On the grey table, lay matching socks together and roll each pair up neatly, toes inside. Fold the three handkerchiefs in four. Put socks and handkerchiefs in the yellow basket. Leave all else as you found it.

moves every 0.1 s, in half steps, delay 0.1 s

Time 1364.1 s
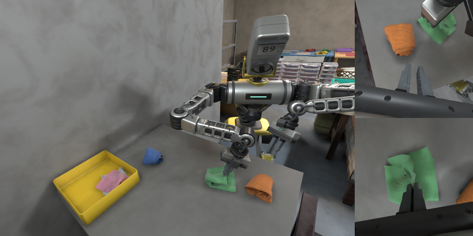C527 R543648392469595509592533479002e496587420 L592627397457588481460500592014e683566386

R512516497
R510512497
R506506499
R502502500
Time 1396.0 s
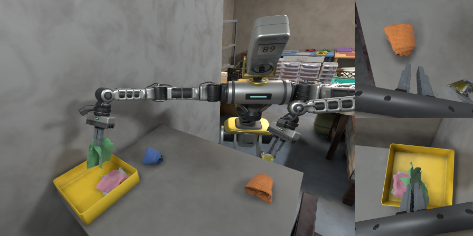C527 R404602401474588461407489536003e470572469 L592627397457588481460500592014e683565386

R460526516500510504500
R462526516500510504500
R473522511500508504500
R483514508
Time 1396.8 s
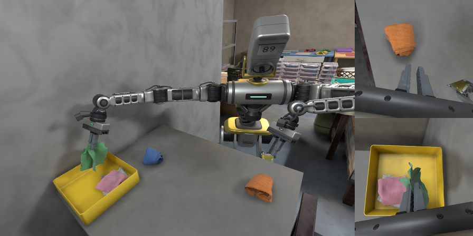C527 R394609405467587464411485544003e470574466 L592627397457588481460500592014e683565386

hold
hold
hold
hold
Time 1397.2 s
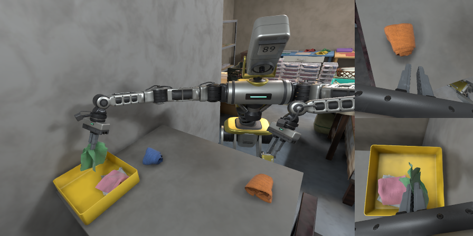C527 R394609405467587464411485544003e470574466 L592627397457588481460500592014e683565386

L504490496500502502500
L509476493499504506500
L517452488497506510500
L526432482497508512500
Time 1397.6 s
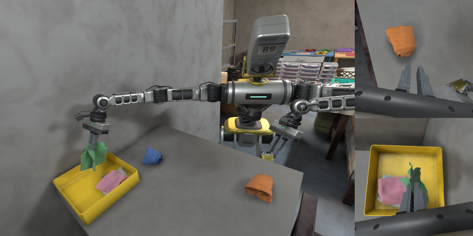C527 R394609405467587464411485544003e470574466 L593624396454587482462499593014e686565387

L530424479495510514500
L530424479494510516500
L528424479496510516500
L528424479497510514500
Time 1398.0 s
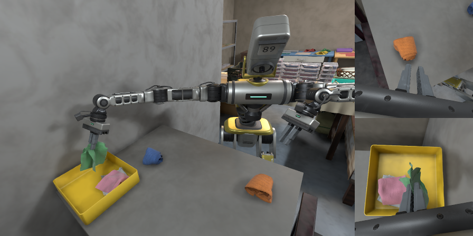C527 R394609405468587464411485544003e470574466 L600607392444581482469499595014e701564398

L530424477497508514500
L530424477496508516500
L528424479494510516500e530504539
L528424479495510514500
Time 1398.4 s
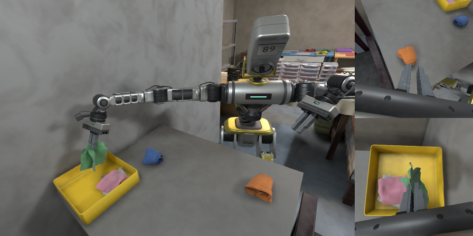C527 R394609405468587464411485544003e470574466 L605593388435574484474499597014e711566408

L528424479497510514500
L528428479497510514500
L522446484497508512500
L513468491
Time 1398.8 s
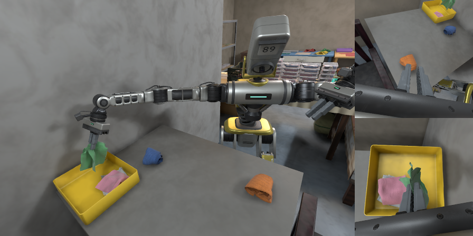C527 R394609405467587464411485544003e470574466 L612575383426566487482500598014e715567413

L504486496
L500496498500500502500
L500500500
hold
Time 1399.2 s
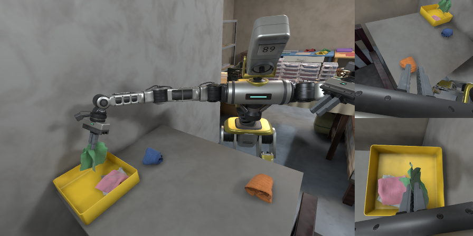C527 R394609405467587464411485544003e470574466 L613572382424564488484500599014e715567414

hold
R500502500500502502500
R500504500502502504500
R500510500505504507500
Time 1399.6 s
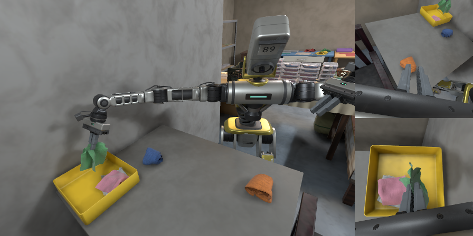C527 R394609405466587464412484545003e470574466 L613572382424564488484500599014e715568414

R502516498507506509500
R502518498507508513500
R504518496507506513500
R504518496507506513500
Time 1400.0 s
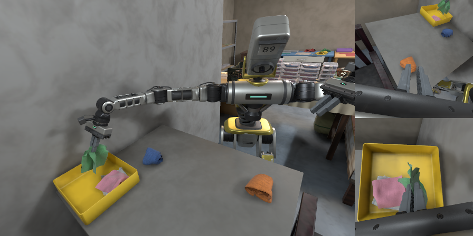C527 R394612405460586469415477547003e470575469 L613572382424564488484500599014e715568414

R507518493507506513500
R507520493507506513500e501496508
R507520493507506513500e498498502
R507520493507508511500
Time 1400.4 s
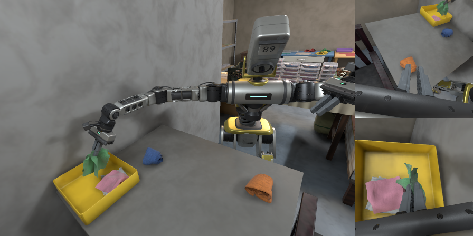C527 R396617403449583477420465549003e469576472 L613572382424564488484500599014e715567414

R509522491507508509500
R513522487507508509500
R513520487505508507500
R511516489506506505500
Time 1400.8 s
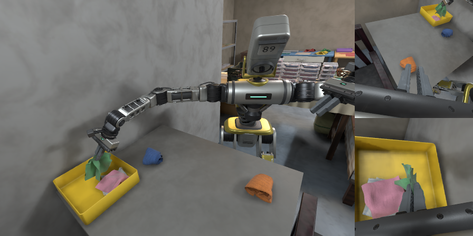C527 R398621401442580484426457552003e469577471 L613572382424564488484500599014e715567414

R507512493504504502500
hold
R500500500500502500500
hold
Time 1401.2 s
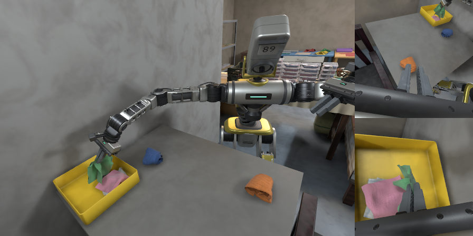C527 R399624400441579487428455553003e470577468 L613572382424564488484500599014e715567414

hold
hold
hold
hold
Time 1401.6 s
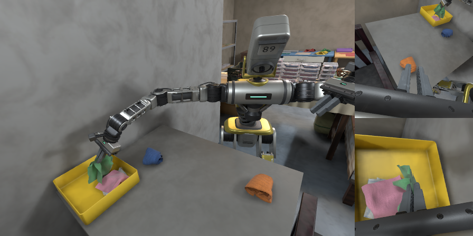C527 R399623400441579487428455553003e470577468 L613572382424564488484500599014e715567414

hold
hold
hold
hold
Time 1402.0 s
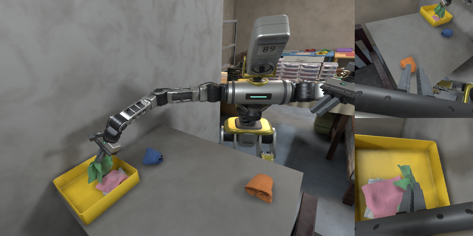C527 R399623400441579487428455553003e470577468 L613572382424564488484500599014e715567414

hold
R498500502500502500500
R495500506500504500500
R491500511500510500500
R488500517502514502500
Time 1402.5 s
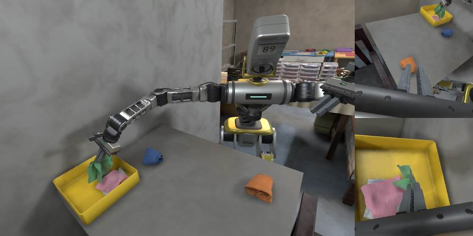C527 R399623400441580488429455554003e470577468 L613572382424564488484500599014e715567414

R488500517502516502500
R489500513500516502500
R491500511500516500500
R495502510502516500500
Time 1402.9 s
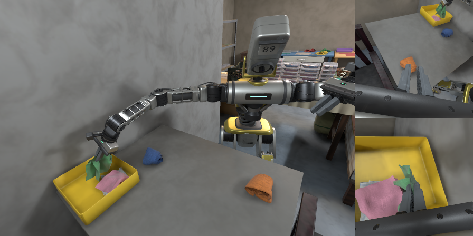C527 R396623404439579495436454562003e470577466 L613572382424564488484500599014e715567414

R497502506502516500500
R498500504502516500500
R497500506500516500500
R498500504500516502500
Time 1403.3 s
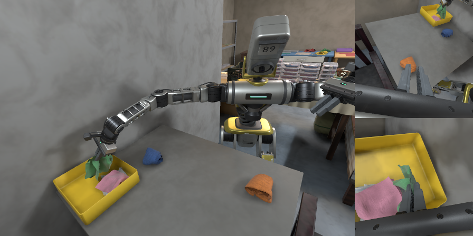C527 R395624405439579503444454568003e471577462 L613572382424564488484500599014e715567414

R500500502500516502500
R502502498502514500500
R502506498502510500500
R505512494504506502500
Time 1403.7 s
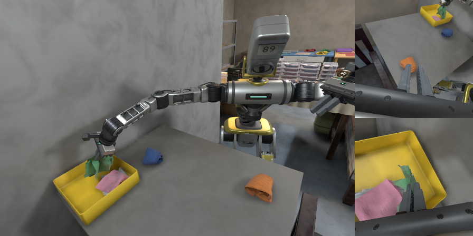C527 R395624406439579509451453574003e472577458 L613572382424564488484500599014e715567414

R509516491504502502500
R516518485504500502500
R516514485502498502500
R515510487502494500500
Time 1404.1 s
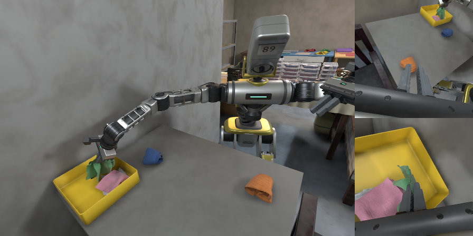C527 R397627404438577514455451574003e472578455 L613572382424564488484500599014e715567414

R515506487500494498500
R516504485500494498500
R518504484500494498500
R518504484502494500500
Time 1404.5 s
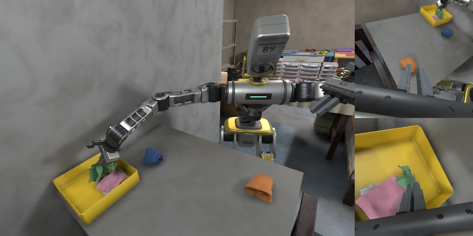C527 R400628401438577512452450572003e472579455 L613572382424564488484500599014e715567414

R513502487500496500500
R507500491500496500500e502492498
R502500496
hold
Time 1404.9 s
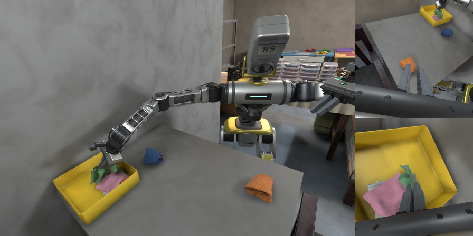C527 R403629398438578510449450570003e472578455 L613572382424564488484500599014e715567414

hold
R500500500
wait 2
R502502498500500498500
R505502494500498498500
R509506491500496498500
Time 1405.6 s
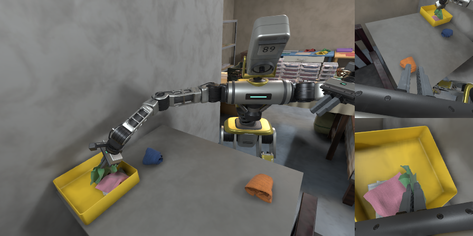C527 R404629398438578510448450570003e472578455 L613572382424564488484500599014e715568414

R513508487500494498500
R514510485500492496500
R514512485498492496500
R514512485498494496500
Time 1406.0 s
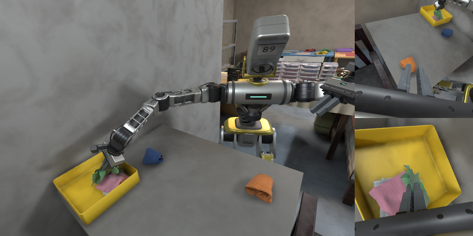C527 R406631395439579507444451567003e473578455 L613572382424564488484500599014e715568414

R513514487499494494500
R513514487499494492500
R511514489499494492500
R511514487497494492500
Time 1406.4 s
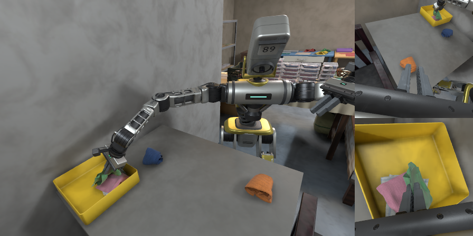C527 R409634392443582504439454565003e473579454 L613572382424564488484500599014e715568414

R509516489497496492500
R511518489497496492500
R509518491497494494500
R507514493497496494500
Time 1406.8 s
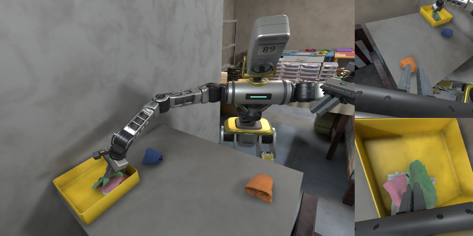C527 R411637390448585500434460564003e473580453 L613572382424564488484500599014e715568414

R504508496498498496500
hold
R500502500
hold
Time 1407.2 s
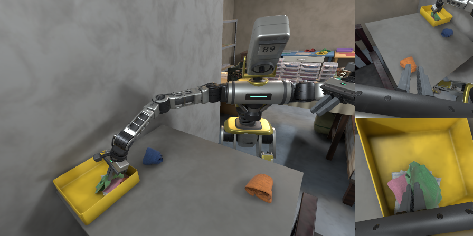C527 R412639389450587497432463562003e473581453 L613572382424564488484500599014e715568414

hold
hold
R502502498500500498500
R504504496500500496500
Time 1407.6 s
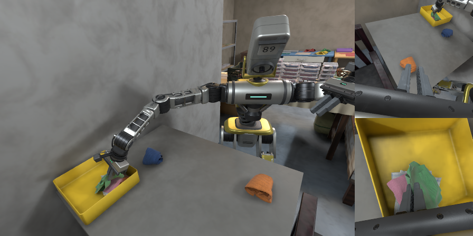C527 R412639389450587498432462563003e473581453 L613572382424564488484500599014e715568414

R507508493503500494500
R509512491503498492500
R509516491503498490500
R507516495503498490500
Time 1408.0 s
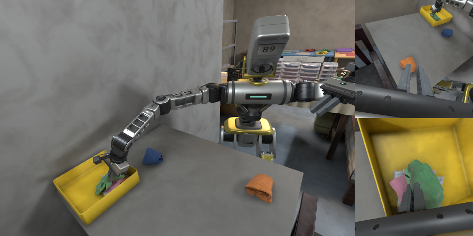C527 R413641388453588498430464562003e474582450 L613572382424564488484500599014e715568414

R507518495503498488500
R504518496501498488500
R502514496501498490500
R502510500
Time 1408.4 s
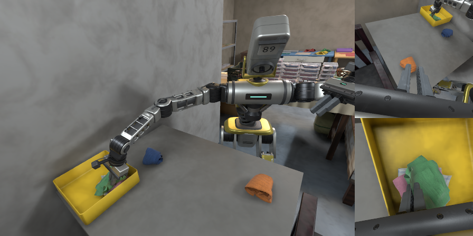C527 R415645386461592500426469560003e476584445 L613572382424564488484500599014e715568414

R502504500500500498500
hold
hold
hold
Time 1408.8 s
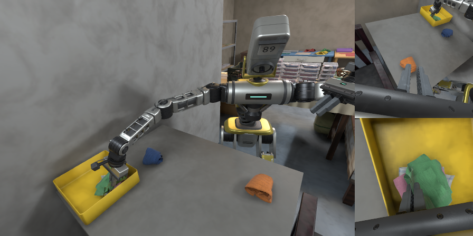C527 R415646386464593500425471560003e477584444 L613572382424564488484500599014e715568414

R500500498500500500517
hold
R500500500
hold
hold
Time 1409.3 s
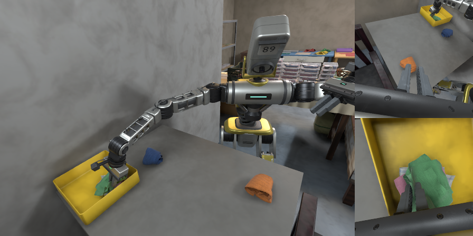C527 R415646386464593500425471560008e477584444 L613572382424564488484500599014e715568414

hold
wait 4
R500500498500500498500
R502500496498500496500
R509498493495500491500
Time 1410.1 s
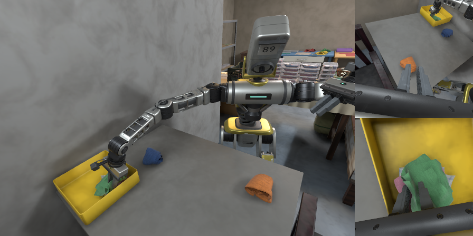C527 R415646386465594500425472560020e477584443 L613572382424564488484500599014e715568414

R511496493491500489500
R511490491489500489500
R511486493491500489500
R509482495493500493500
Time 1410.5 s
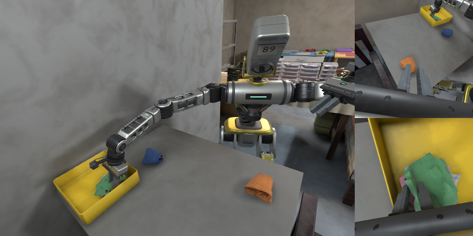C527 R417645384472596494423481561020e477584444 L613572382424564488484500599014e715568414

R502480498494500497500
R502480500
R502480502496500500500
R502478502
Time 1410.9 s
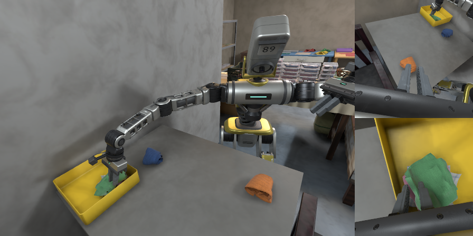C527 R418640384474596490423485562020e476582447 L613572382424564488484500599014e715568414

R502478502496498500500
R502480502496500500500
R502482504494502499500
R504482504494502501500
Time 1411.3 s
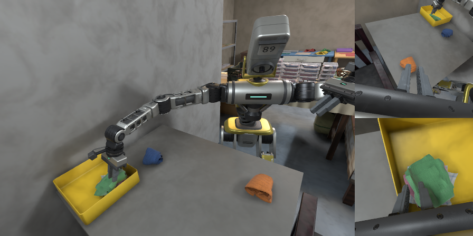C527 R418636384474596487423488562020e474581450 L613572382424564488484500599014e715568414

R503482506494502503500e491486525 Le500498500
R503482506494502501500
R503482508494502501500
R501482510496504502500
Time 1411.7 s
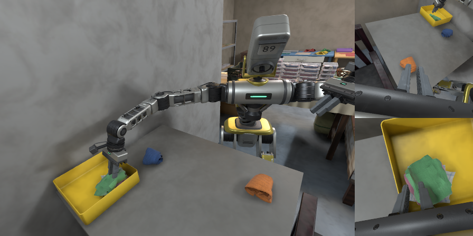C527 R419632386473595483424490564020e472578456 L613572382424564488484500599014e715567414

R501482510494504503500
R503482510494502503500
R503484512494502501500
R503484512496502502500
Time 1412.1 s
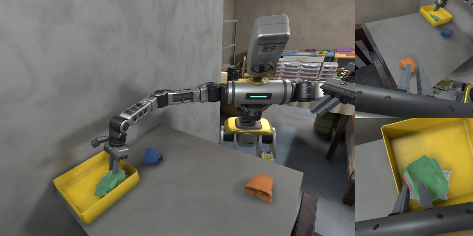C527 R420629388470593480425490566020e471578462 L613572382424564488484500599014e715567414

R505484515496502502500
R504484517494504501500
R502486516494504501500
R501488512496502502500
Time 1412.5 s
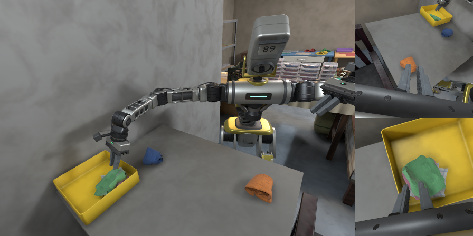C527 R420625391469592476427493568020e470577468 L613572382424564488484500599014e715567414

R501492508498500502500
hold
hold
hold
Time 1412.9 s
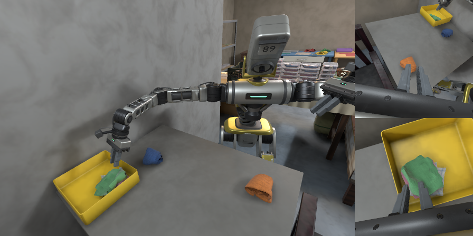C527 R421623393467591475427493568020e469577472 L613572382424564488484500599014e715567414

R502502500
R504506502
R505512507
R507516509
R505520511502500498500
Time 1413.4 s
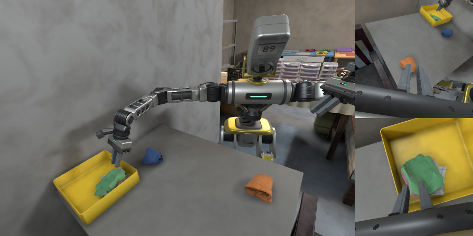C527 R422625394468591475427493568020e469578472 L613572382424564488484500599014e715567414

R505520509
R505518509
R505518507500502498500
R504520504
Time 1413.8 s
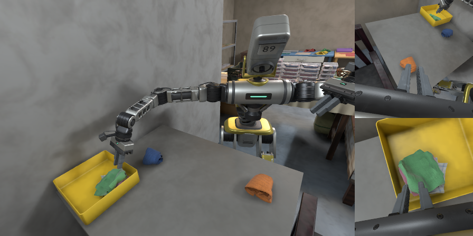C527 R423629396468592476427493568020e469579474 L613572382424564488484500599014e715567414

R504520504
R502518504502500500500
R500518504502500498500
R500520500
